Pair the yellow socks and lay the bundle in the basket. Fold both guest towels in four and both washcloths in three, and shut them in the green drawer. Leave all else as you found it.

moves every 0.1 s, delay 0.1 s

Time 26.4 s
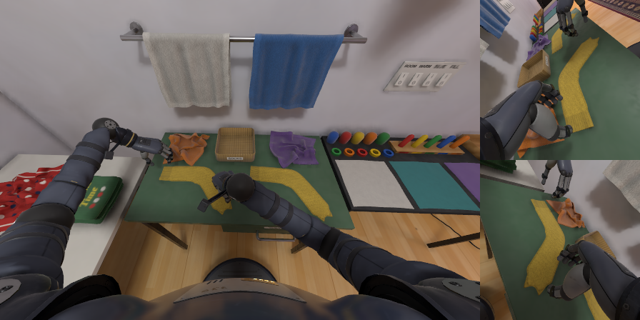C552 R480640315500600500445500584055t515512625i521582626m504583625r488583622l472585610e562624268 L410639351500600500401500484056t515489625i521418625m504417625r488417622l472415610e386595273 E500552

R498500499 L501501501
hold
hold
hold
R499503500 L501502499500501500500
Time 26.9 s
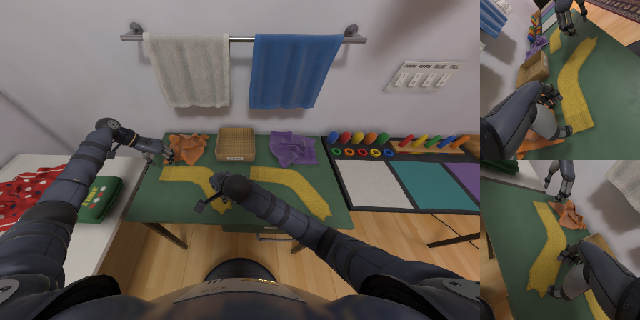C552 R478640314500600500445500584055t515512625i521582626m504583625r488583622l472585610e561625268 L410640351500600500401500485056t515489625i521418625m504417625r488417622l472415610e386595274 E500552

R498505501 L502505499500502500500
R497509502 L503509498500503500500
R496512503 L504512497500503500500
R495514502 L504514496500504500500
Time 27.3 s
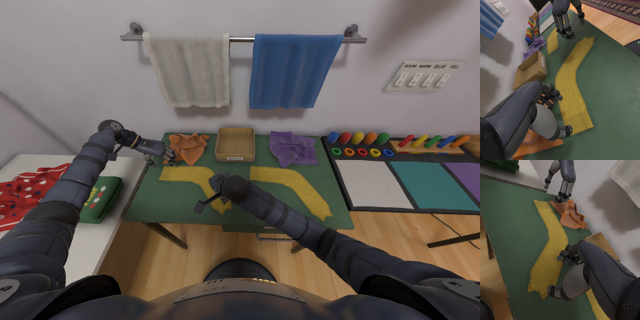C552 R477643315500600500445500583055t515512625i521582626m504583625r488583622l472585610e560625268 L411643351500600500401500489056t515489625i521418625m504417625r488417622l472415610e387596274 E500552

R495514502 L503515496500504500500
R496515502 L503515497500504500500
R497515501 L503515498500505500500
R499515501 L502515499500504500500
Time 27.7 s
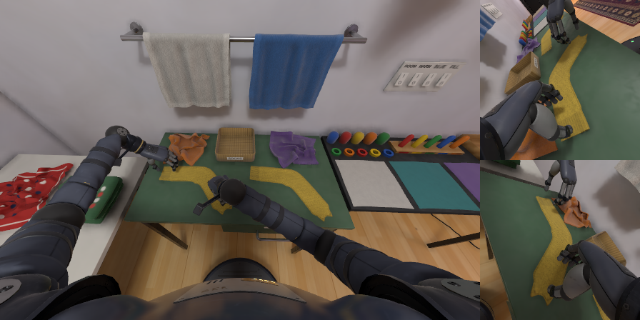C552 R475650316500600500445500584055t515512625i521582626m504583625r488583622l472585610e560626266 L413650349500600500400500495056t515489625i521418625m504417625r488417622l472415610e389598274 E500552

R500515501 L501515500500503500500
R500515500 L500515499500502500500
R500514499 L500514499
R500511500 L500510500
